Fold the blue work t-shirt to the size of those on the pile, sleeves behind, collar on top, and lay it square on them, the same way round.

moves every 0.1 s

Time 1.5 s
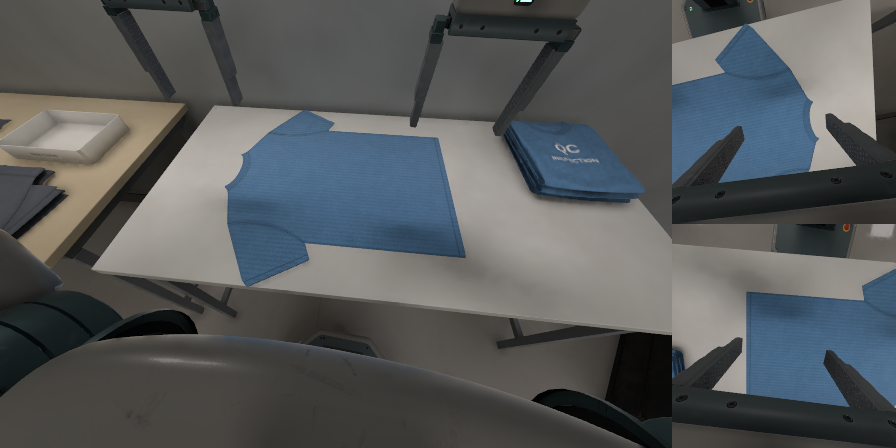C557 R548557338500600500402500517128e622504299 L434555359500600500401500517128e366502309 E510556

R501499499 L501499499
E490498
E465493
E432486
E403480
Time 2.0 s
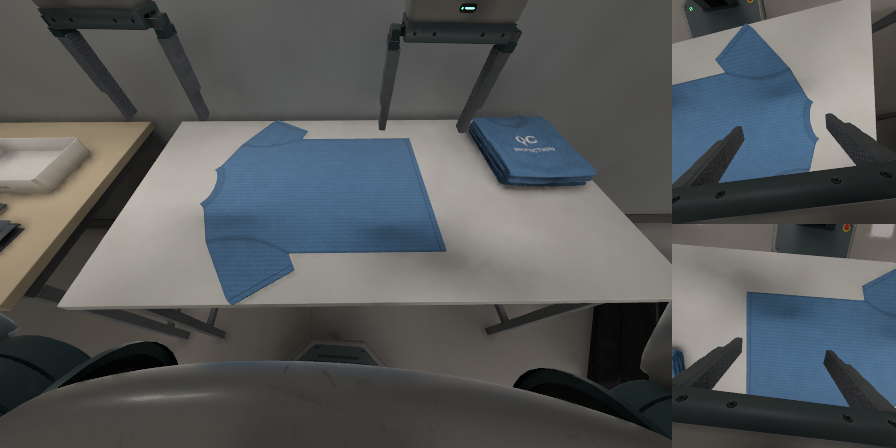C555 R530557345500600500400500500128e609505319 L414556346500600500400500500128e355503285 E500554

E389477
E396478
E422483
hold
hold
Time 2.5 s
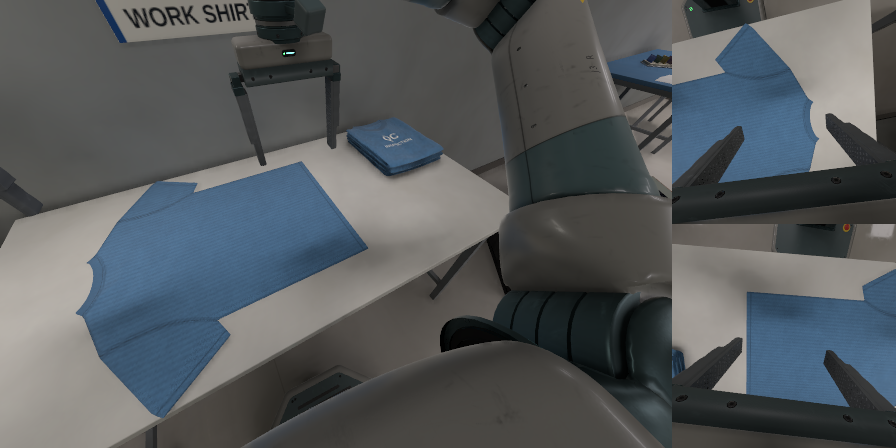C549 R478559346500600500409500458128e561507357 L373558297500600500410500457128e346505218 E475549

hold
hold
hold
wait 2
E507500
E529500
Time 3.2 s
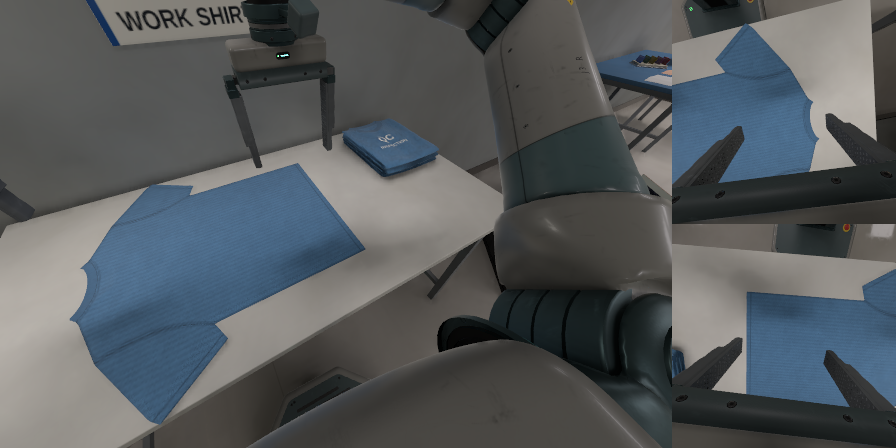C549 R478559346500600500409500458128e561507356 L373558298500600500409500458128e346505218 E475549

E561500
E588500
E597500
E584500
E554500
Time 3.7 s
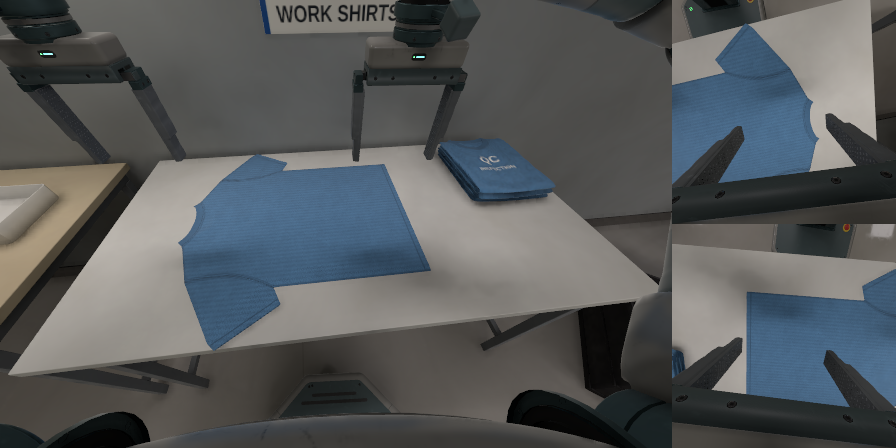C549 R528559344500600500400500499128e608507319 L412558343500600500400500499128e355505282 E500549

hold
hold
hold
hold
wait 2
B498500500
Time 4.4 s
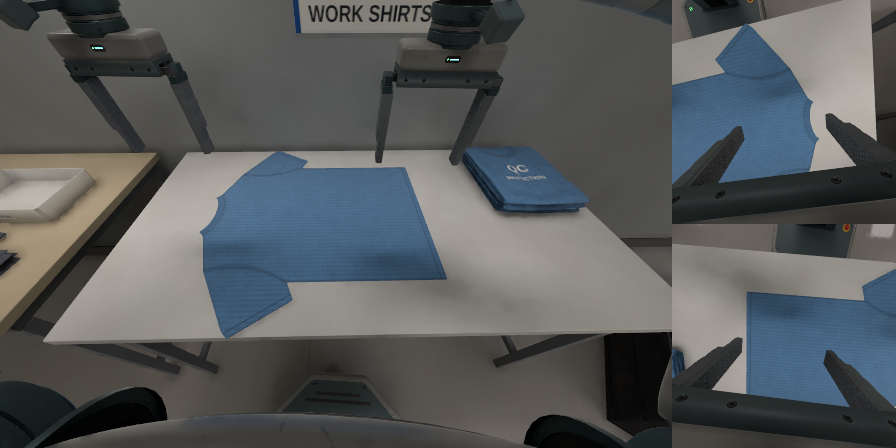C549 R535559342500600500400500505128e613507312 L419558348500600500400500505128e358505291 E503549

B489500500
B474500500
B459500500
R500496492 L500495492 B453500500
B457500500
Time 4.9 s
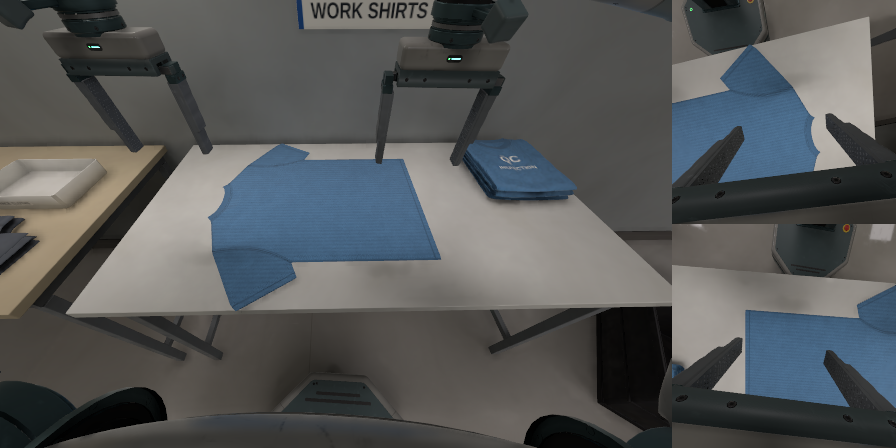C549 R535559341500600500400500505128e613507315 L419557347500600500400500505128e358505293 E503549

B471500500
B489500500
hold
hold
hold
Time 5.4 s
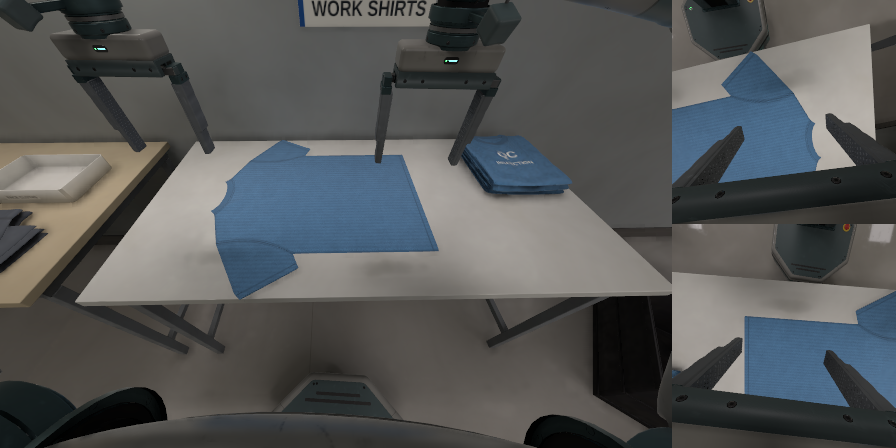C549 R535560342500600499400500505128e613507312 L419558349500600499400500505128e358505290 E503549

hold
hold
hold
hold
hold
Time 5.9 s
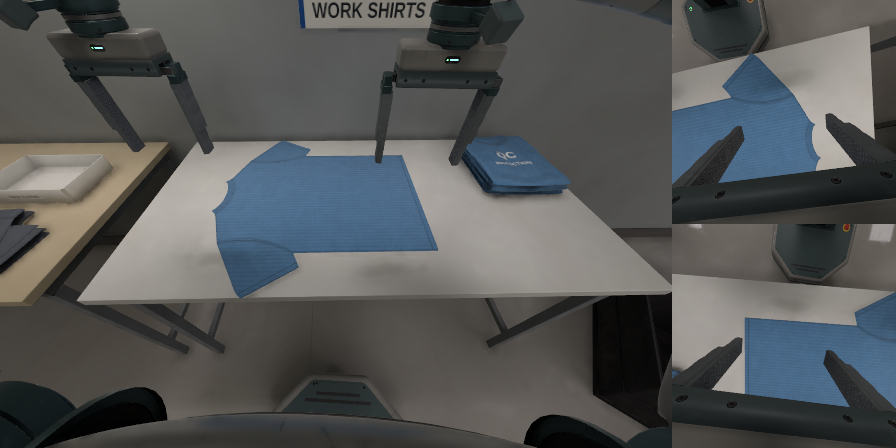C549 R535559342500600500400500505128e613507312 L419558348500600500400500505128e358505290 E503549

hold
hold
R502500498500501500494 L501500497500499500494
R506509500500507500500 L505509494500492500500
R510519502500514500487 L510519490500485500492
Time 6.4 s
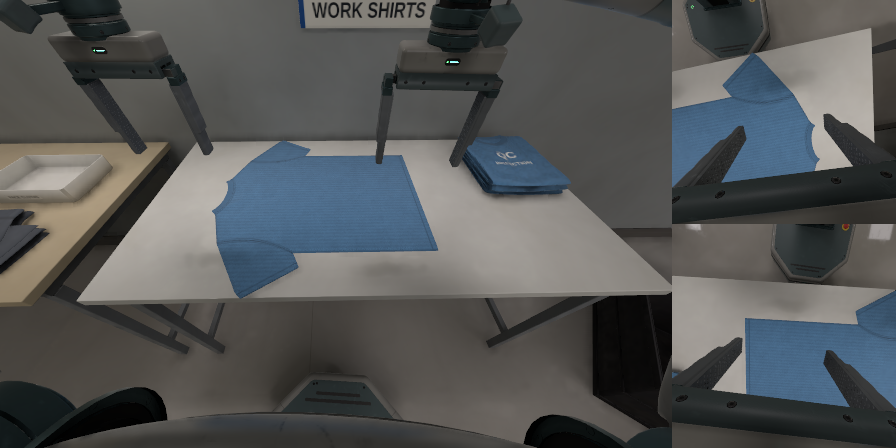C549 R536561342500600500400500509128e613507312 L419559347500600500400500501115e358505291 E503549

R514527503500519500500 L514527487500479500500
R516530504500521500481 L516530485500477500494
R517531504500522500500 L516532484500476500500e500503503
R516531503500523500494 L516532484500475500493e501502503
R517531503501523500500 L516532484500475500500e502501504
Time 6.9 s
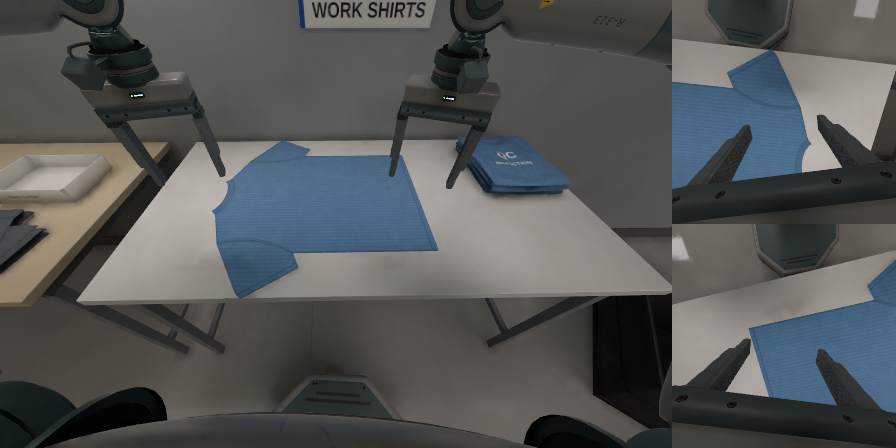C549 R541571344500600500406500534103e619513311 L425570343500600500404500472102e357506291 E503549

R516532503501523500494 L516531484500475500494
R517531504500522500500 L515532484500475500500
R516531504500522500493e512513496 L516532484500475500494
R516531504500522500500 L515532483500475500500
R516531503500523500494 L515532484500475500493
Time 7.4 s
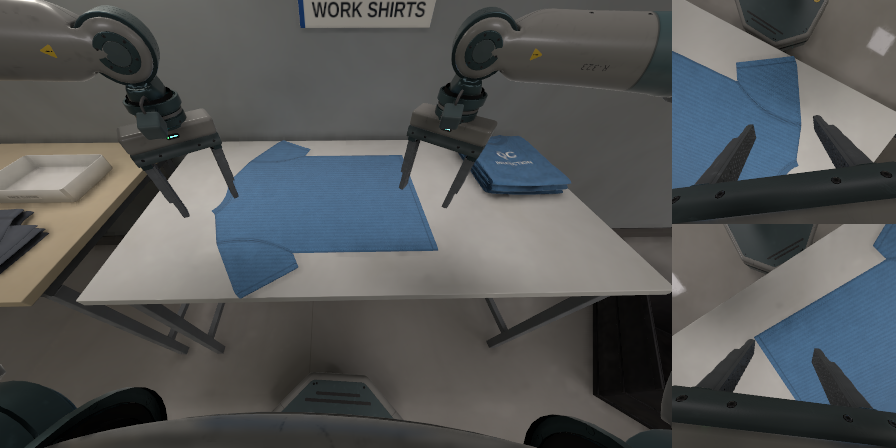C549 R547585346500600500423500563084e624518309 L431584336500600500421499439083e358507293 E503549

R517531503500523500500 L515531483500475499500e507501510
R516531504501523500493 L516532484500475499494
R517532504501522500500 L516532484500476499500
R516532504501522500494 L516532484500476500494
R516531504500522500500 L515532484500475500500e510509518
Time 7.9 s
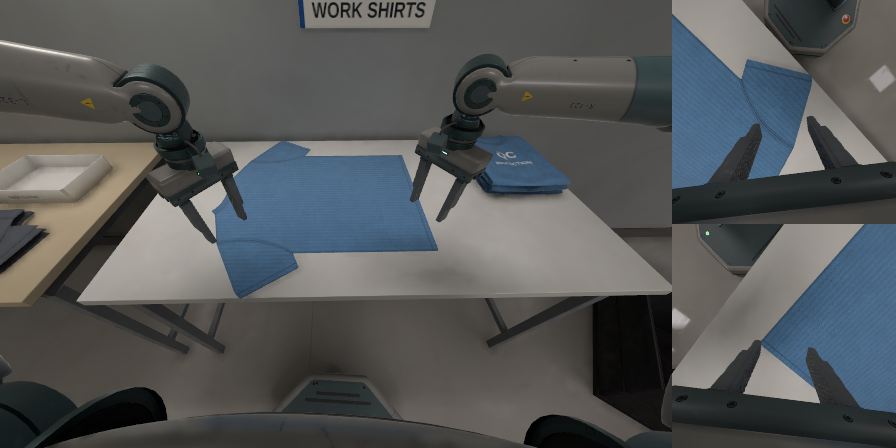C549 R554598348500600500446500584071e628524308 L437598330500600500446500416071e361508298 E503549

R516531504500523500494 L515532484500475500493e509516520
R516531504500523500500 L515532484500475500500e509517521
R516531503500523500494 L516531484500475500494
R516531503500522500500 L516531484501475500500
R516531504501522500493e507514497 L516532484501475500494
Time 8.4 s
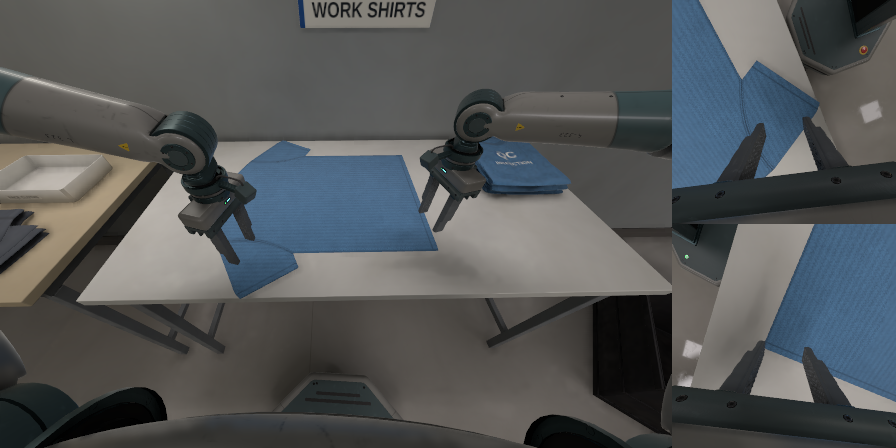C549 R560611350500600499474501597052e632531306 L443610325499600500477500403052e366513306 E503549

R516532504501522500500 L515532484500475499500e514519522
R515529504501521500500 L514531485500476499500e511527522
R511521502500516500500 L510522488500483499500e506524516
L506512493
R502504500
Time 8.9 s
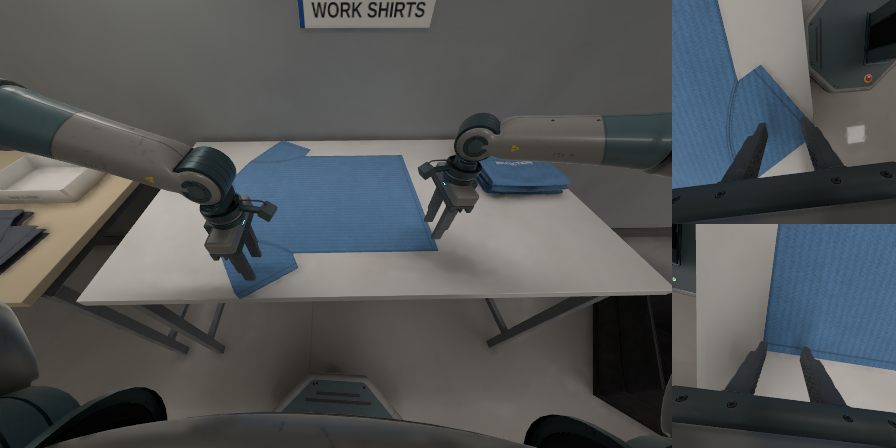C549 R564620351500600500497500600052e634535305 L447620320500600500502500400052e369520313 E503549

hold
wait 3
R500499499
R500498498
L500499498
hold
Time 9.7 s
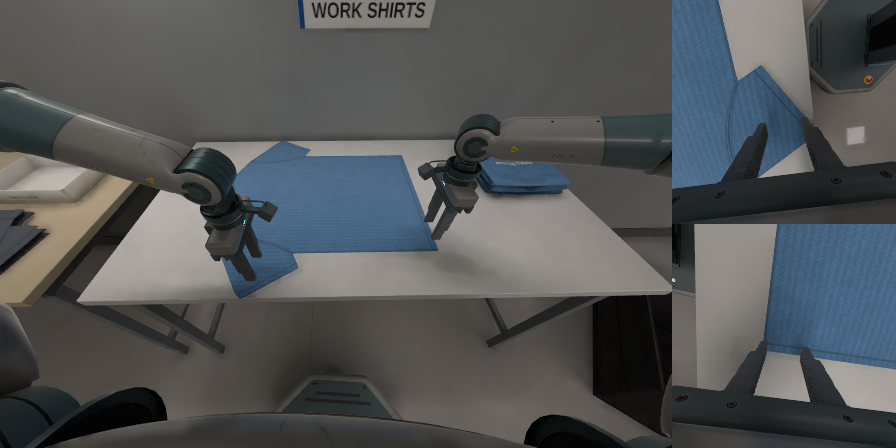C549 R565620351500600500497500600052e634536305 L447620320500600500502500400052e369521313 E503549

hold
hold
R500507499 L500507499
R500515498 L500515499
R500522497 L500522499
R500524497 L500524500
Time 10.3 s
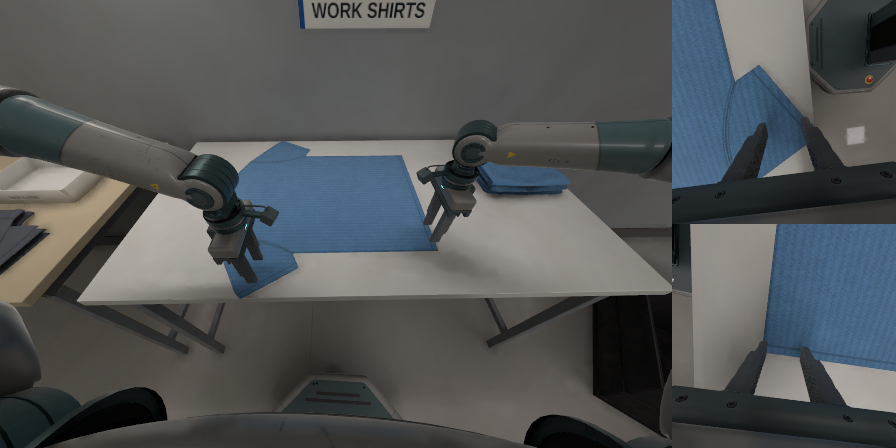C549 R565624351500600500497500600052e634538306 L447624320500600500502500400052e370523315 E503549

R500521498 L500522499
R500518498 L500518499
R500511499 L500512499
R500506499
hold
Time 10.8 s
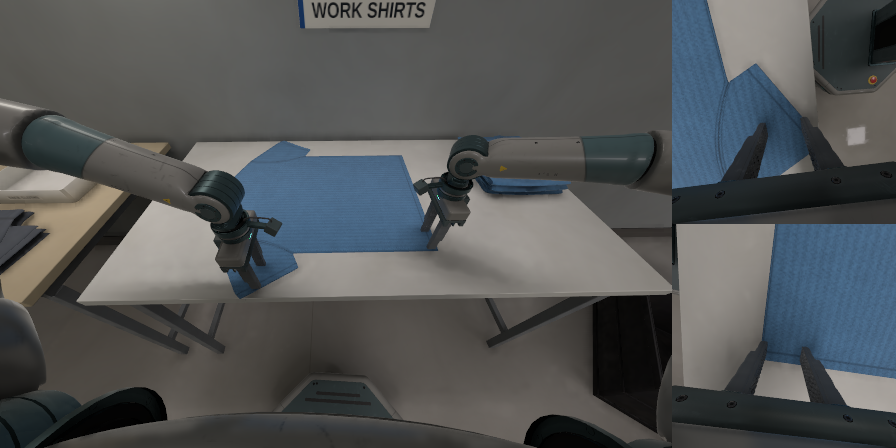C549 R565631350500600500497500600052e634541306 L447631320500600500502500400052e370528317 E503549

hold
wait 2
R500500499 L499500499
R500501499 L499501499
hold
hold
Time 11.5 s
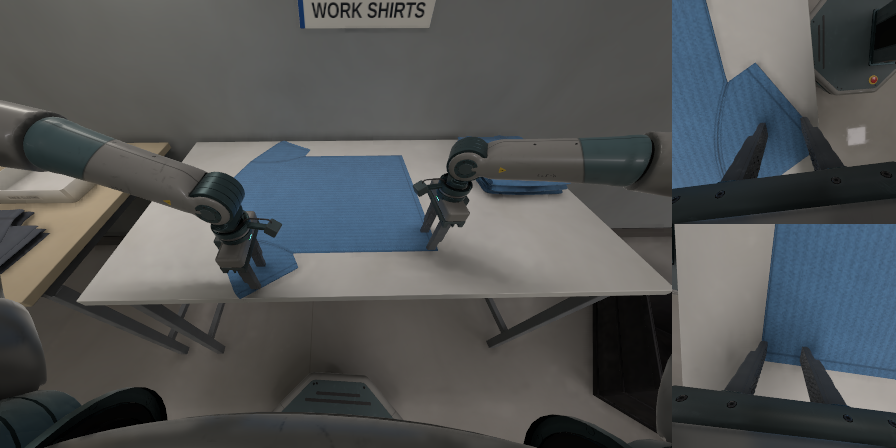C549 R565631350500600500497500600052e634542306 L447631320500600500502500400052e370529317 E503549

hold
hold
R500500499 L500500499
R500501499 L500501499
hold
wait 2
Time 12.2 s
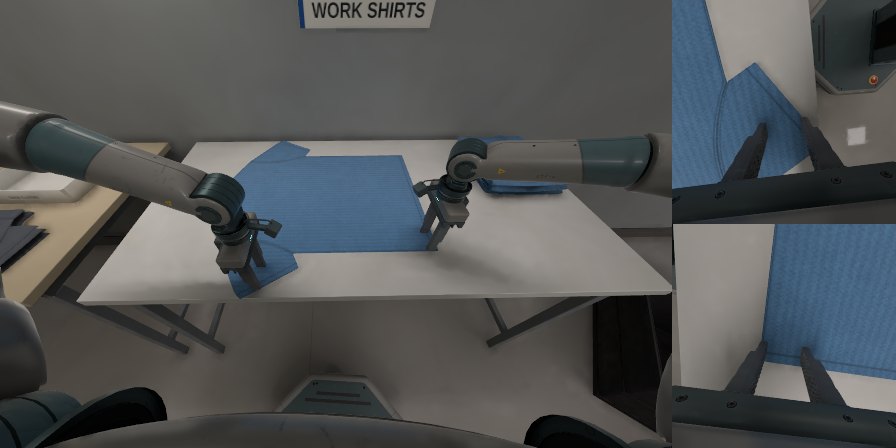C549 R565632350500600500497500600052e634542306 L447632320500600500502500400052e370529317 E503549

hold
R499500499 L500501499
R499501499
L500501499
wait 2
R500500499 L500501499
R500501499 L500502499
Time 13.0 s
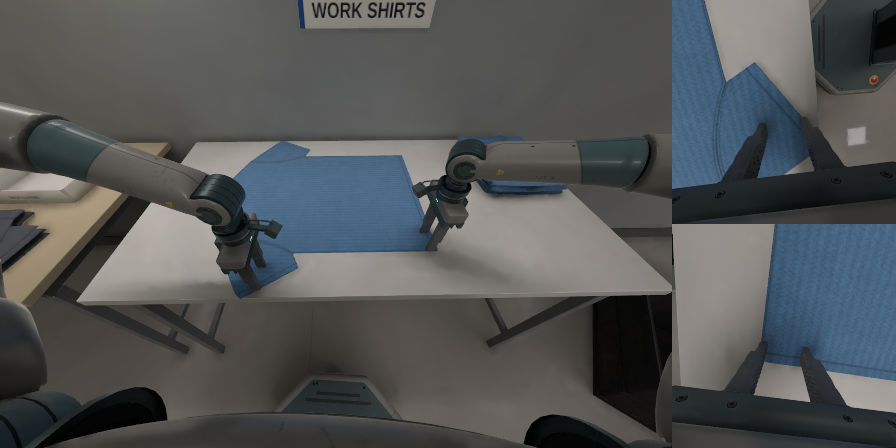C549 R564632350500600500497500600052e634542307 L447632320500600500502500400052e370530317 E503549

hold
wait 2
R500501499
R500502500500500500495 L500502499500499500495e504499502
L500502500
R500502502500500500494 L500502502500500500495
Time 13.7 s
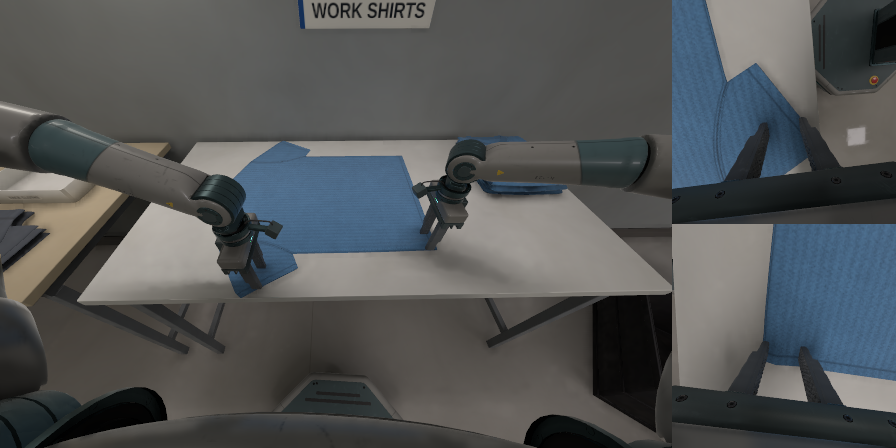C549 R565633351500600500497500600047e634542307 L447633320500600500503500400048e371529318 E503549

R500502502 L500502503500500500500
R500502503500500500496 L500502504500500500495
R500502503 L500502504
R500502503499500500495 L500502503500500500495
R500502504 L500502503
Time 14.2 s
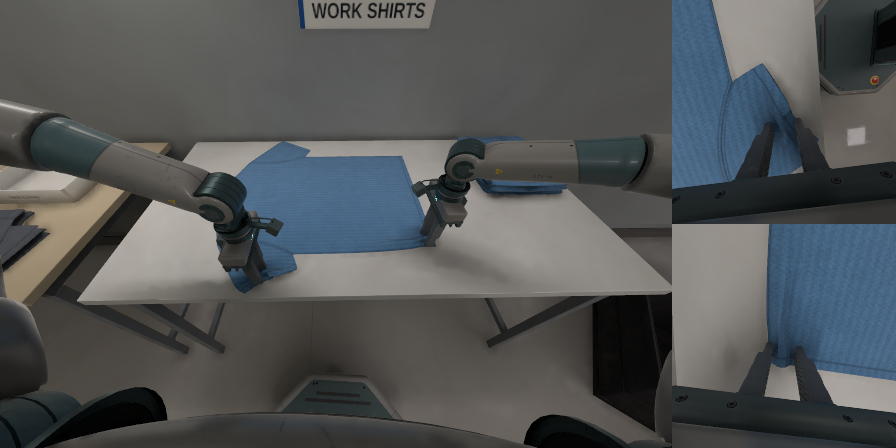C549 R564633352500600500497500600033e633543307 L447633322500600499503499400033e371529318 E503549

R500502504500500500495 L499502503500500500495
R500502504500500500500 L499502504
R500502503500500500496 L499502504501500500495
R500502503 L500502504
R500502503500500500495 L500502503500500500496
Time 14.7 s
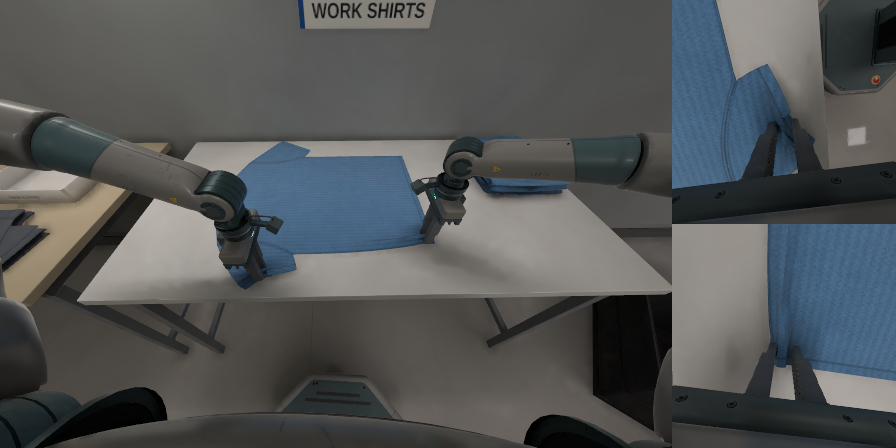C549 R564633354500600500497500600024e633543308 L447633323500600500502500400023e371529318 E503549

R500502503 L500502504
R500502503500500500495 L500502504500500500495
R500502503 L500502504
R500502503500500500496 L500502503501500500495
R500502504 L499502504
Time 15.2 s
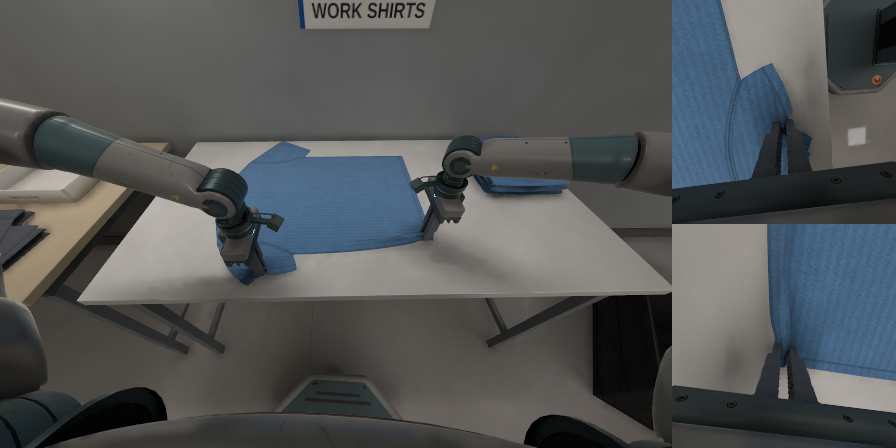C549 R564633355500600500497500600011e632543309 L447633325500600500502500400009e371529318 E503549

R500502504500500500496e497498503 L499502504500500500497
R500502504 L499502504
R500502503 L500502503500500500503
L500502502
hold
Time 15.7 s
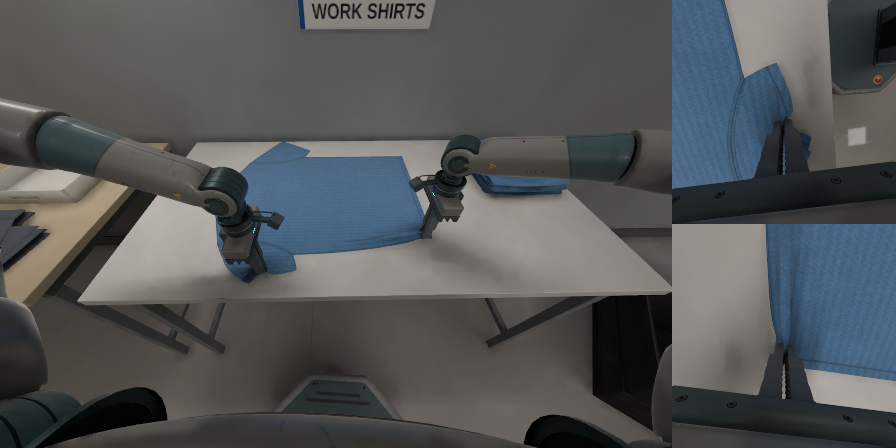C549 R564633357500600500497500600005e631542309 L447633326500600499502499400005e371529318 E503549

hold
L500502500500500500495
hold
hold
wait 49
R500496500 L500489501
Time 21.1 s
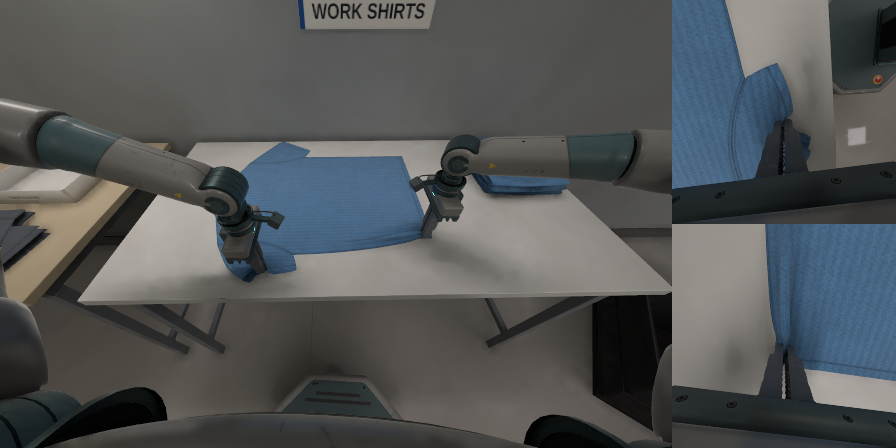C549 R564633357500600500497500600005e631542309 L447633326500600499502499400003e371529318 E503549

R500490501 L500476502
R500485501 L500465505
R500483501 L500460506e498475489
R500483502 L499460509
R500484503 L500461513
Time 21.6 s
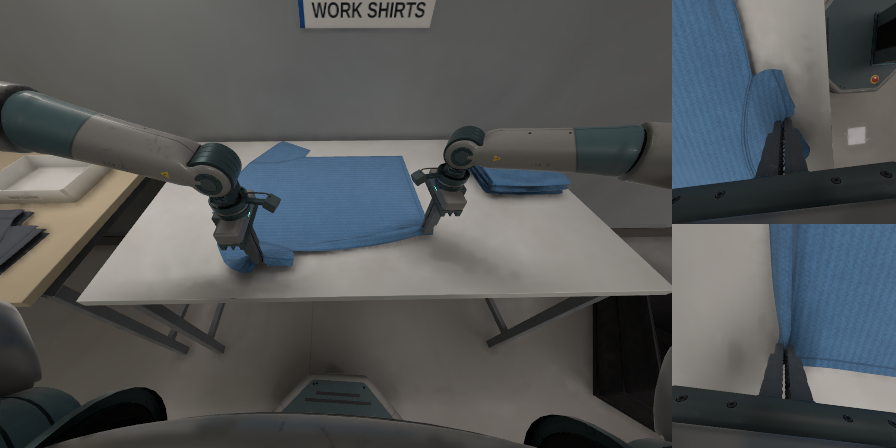C549 R564628357500600500497500600005e632540309 L447621328500600500502500400003e370522314 E503549

R500485505498500500500 L500463517499500500500
R500485506497500500500 L499465520497500500500
R500487507495500500500 L499467523496500500500
R500487507495500499500 L499469525495500500500
R500488508494500499500 L499471528495500500500e512490505
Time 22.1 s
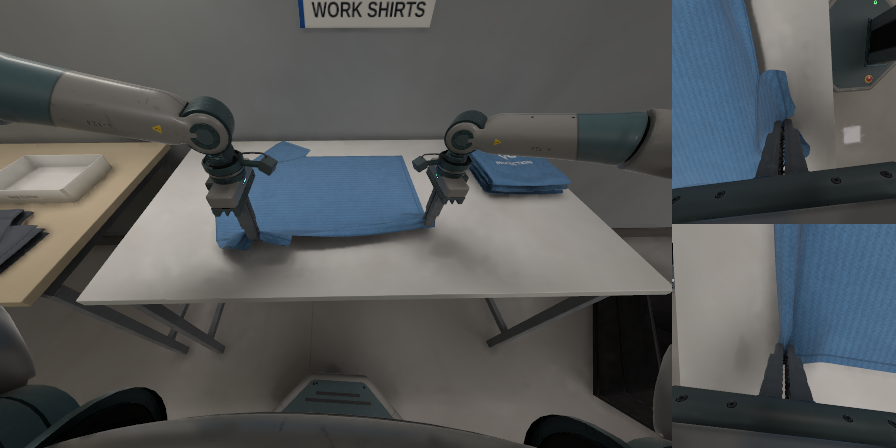C549 R564622360500600496497504600005e629537310 L447607336500600496503496400003e370516312 E503549

R500489509494500499500 L500473530494500500500e513491507
R499490510494500500500 L499476532494500500500e515493510
R500491510495500500500 L499478534494500500500
R499491510495500500500 L499481536495500500500
R500492510495500500500 L499484537495500500500
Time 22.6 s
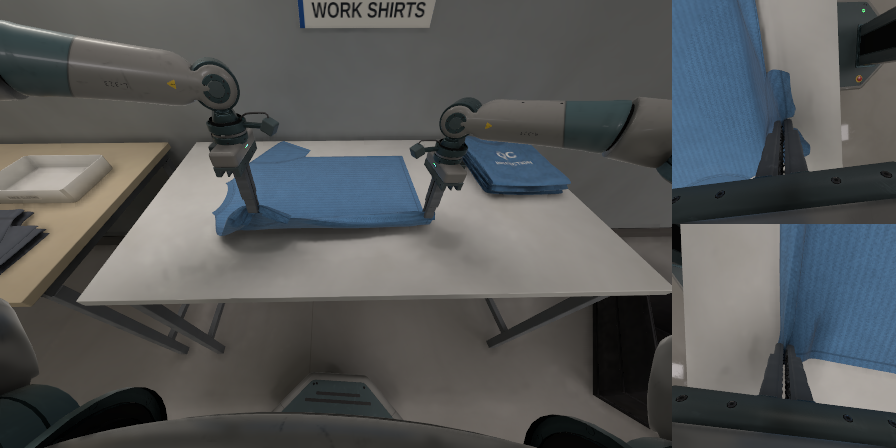C549 R564619364501599488497512599005e625536314 L446598349500599487503487401003e375513315 E503549

R499494511494500500500 L499488538495500500500
R500495511494500500500 L499491539495500500500
R500497512494500500500 L499494540495500500500
R500498512495500499500 L499497540495500500500e530507522
R499499512495500499500 L499500540495500500500
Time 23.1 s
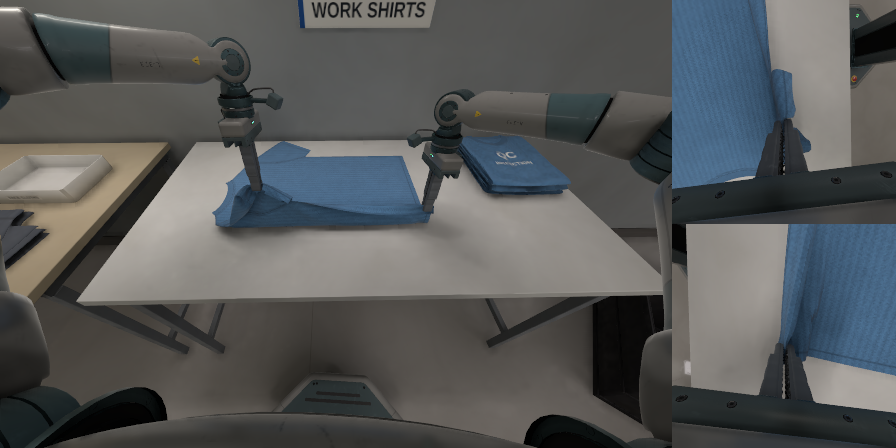C549 R564617368500598480497520598005e619537318 L446595365501598480503480402003e383515322 E503549

R499499511495500499500 L499503539495500500500
R499501511495500500500 L499506539495500500500
R500502511494500500500 L499509538495501500500
R500504511495500500500 L499513537495501500500
R500504510495500500500 L500514534495500500500
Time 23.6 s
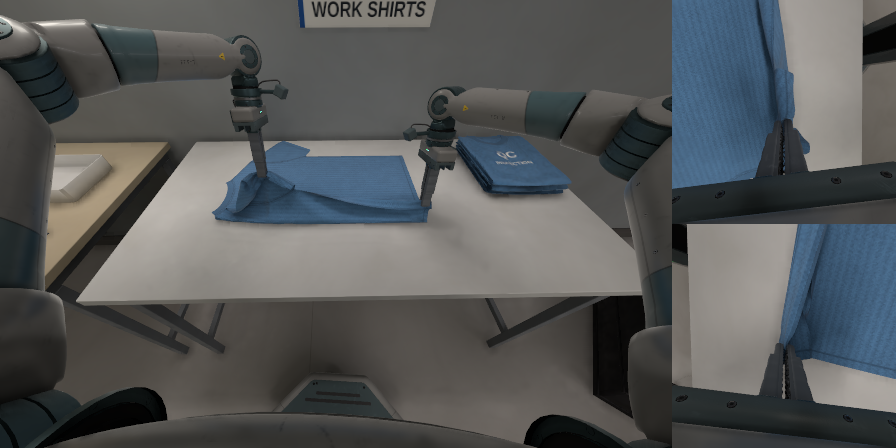C549 R564618373501596472497528596005e612539323 L445597381501596472502472404003e396521330 E503549

L500511524
R500501503498500500500
hold
hold
hold
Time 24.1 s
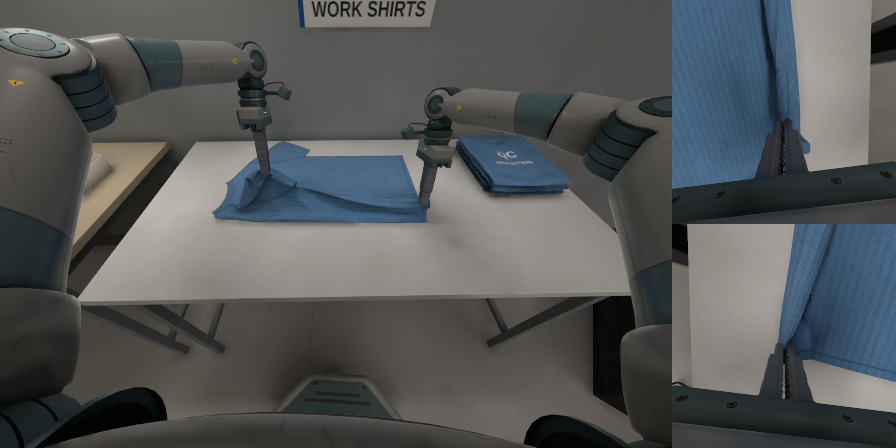C549 R564619375501595469497531595005e609540325 L445600387501595469503469405003e402525334 E503549

hold
hold
hold
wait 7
R500499498
R500499497e496497502 L499499497 B501500500
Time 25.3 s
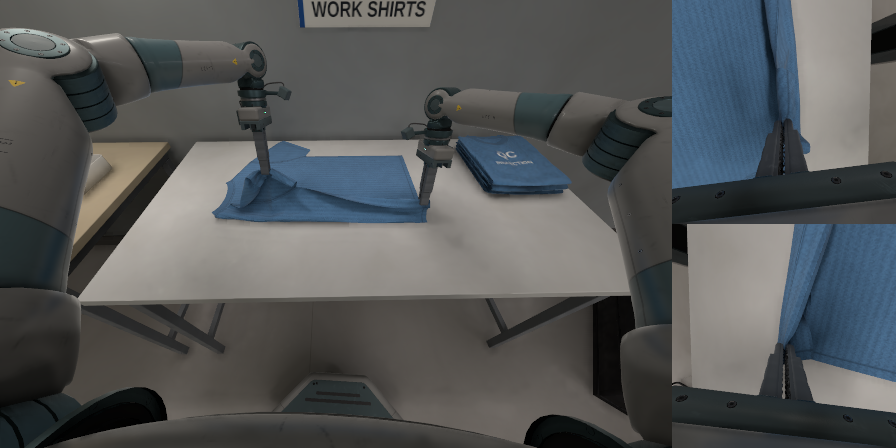C549 R564619375501595469497531595005e609540325 L445600387501595469503469405003e402525334 E503549

R500499496e498498501 L499499496 B503500500
R500499495 L499499495499500500500 B504500500
R499499493 L500500493 B505500500
R499499491 L500500491 B506500500
R499498490 L500499489 B507500500
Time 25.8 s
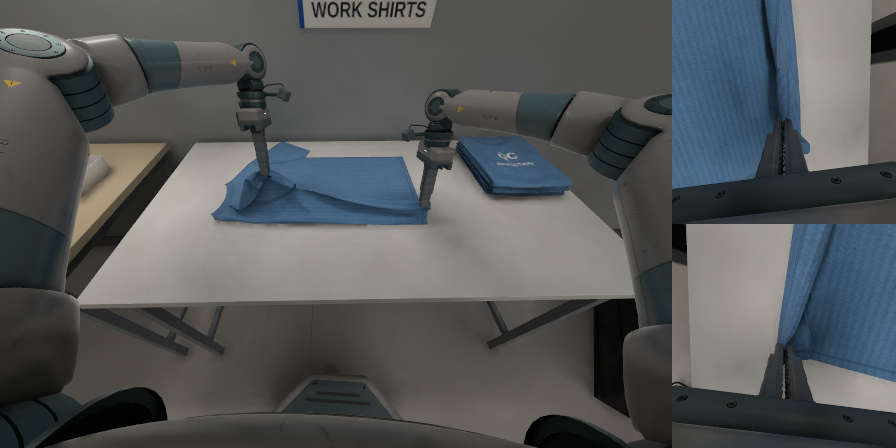C549 R564619373501595469497531595005e610539324 L445601386501595469503469405003e401525334 E503549

R499498489 L499498489 B508500500
R499499487 L499498487 B509500500
R499499486 L499499486 B510500500
R499500484 L499499485 B511500500
R499499483 L499499483 B512500500
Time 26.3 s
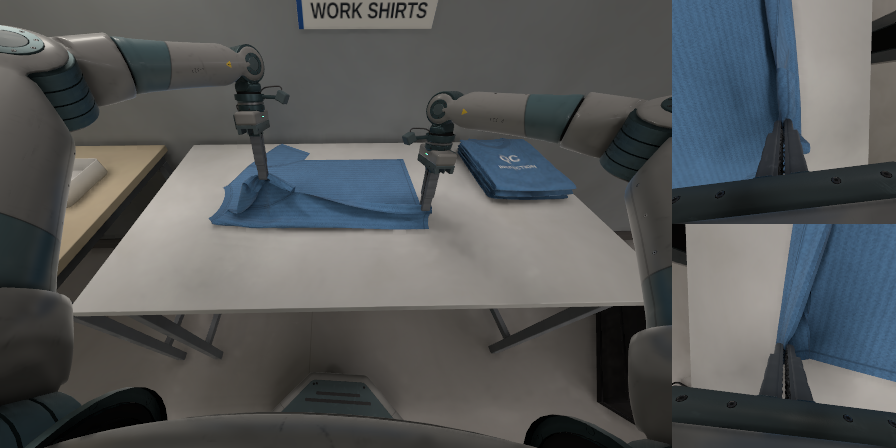C549 R563619369501595470497530595005e613539322 L445600381501595469503469405003e397524332 E503549

R499499482499500500500 L499499482e492495495 B513500500
R500499481 L499499481 B513500500
R499499480 L499499480 B514500500
R499499479 L500499479 B515500500
R499499479 L499499478 B516500500
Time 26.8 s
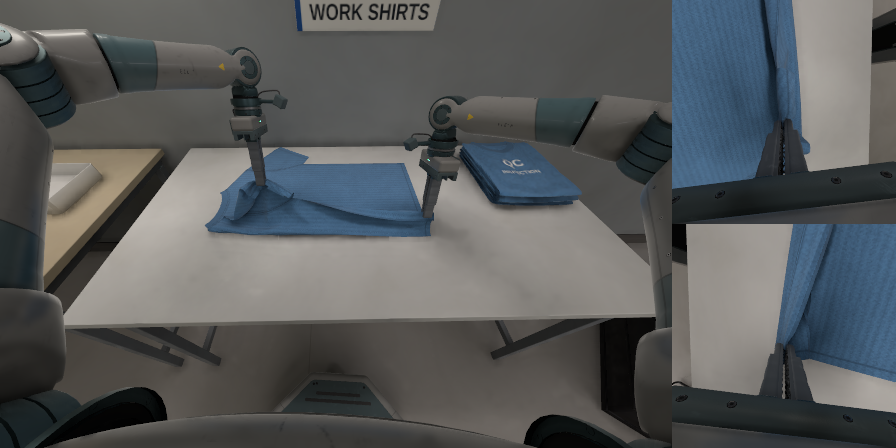C549 R563619362501595469497531595005e618538319 L445600374501595469503469405003e392521329 E503549

R499499478 L499499478 B516500499
R499499477 L499499477 B516500499
R499499476 L499498476 B516500500
R499499476 L498498476 B517500500
R498499476e508496493 L498499476 B517500500
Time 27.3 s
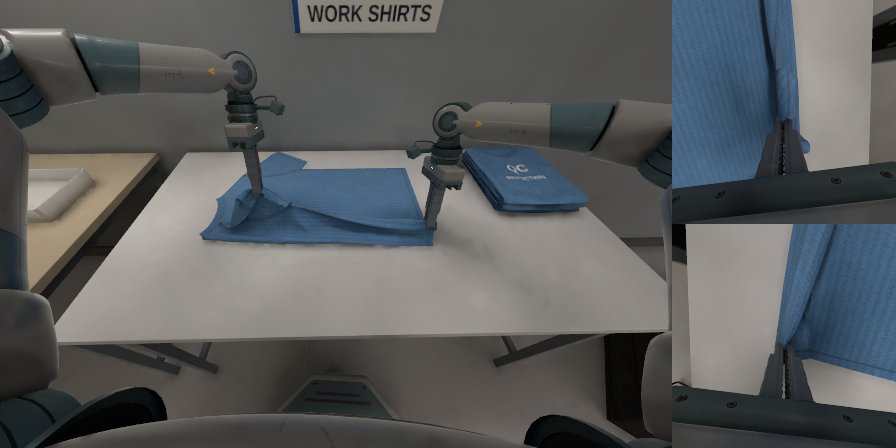C549 R563619353501595469497531595005e622538316 L444600365501595469503469405003e386520325 E503549

R499499476 L498500476 B517500500
R499499476 L499500475 B517500500
R499499475 L499498475e491496493 B517500500
R499499475 L499498475 B517500500
R499499476 L499499476 B517500500
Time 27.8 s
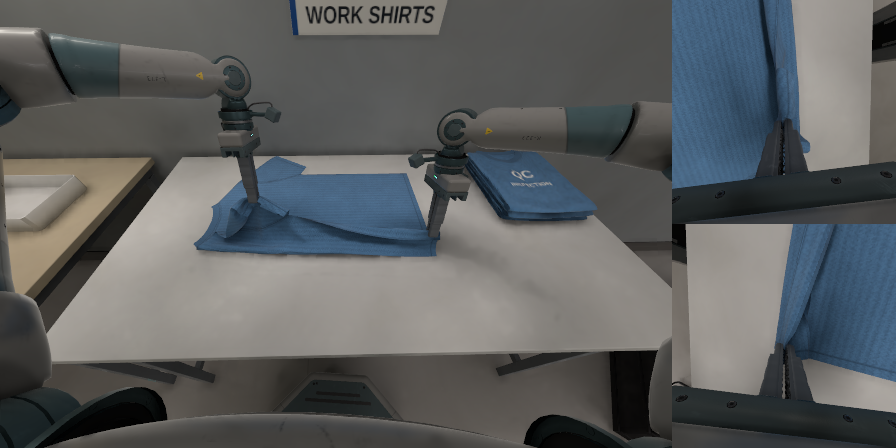C549 R562619344501595469497531595005e626536312 L444600356501595469503469405003e381519321 E503549

R499499476 L499500476 B517500500
R498499477 L498499477 B517500500
R499499477 L498499477 B516500500
R499499478 L499498477 B515500500
R499499478 L499499478 B515500500
